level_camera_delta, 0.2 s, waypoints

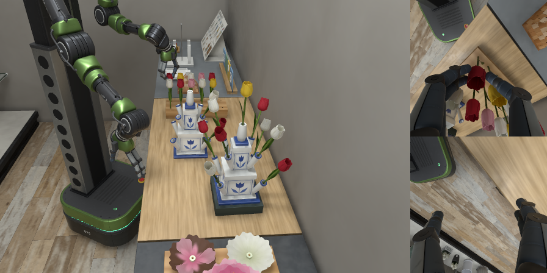R -279 783 924, -1 100 1, 85 1 -53, 126, tips 0 -75 146, 12 74 147, -12 74 147. L -165 680 1514, 0 100 -3, 72 2 69, 26, tips 0 20 146, 12 -21 147, -12 -24 146. Base. Camera 873, 1 57 82, 100 -2 0

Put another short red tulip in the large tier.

R500500500 L500492500500500500485t500496499i500503499m500503500 B499500500
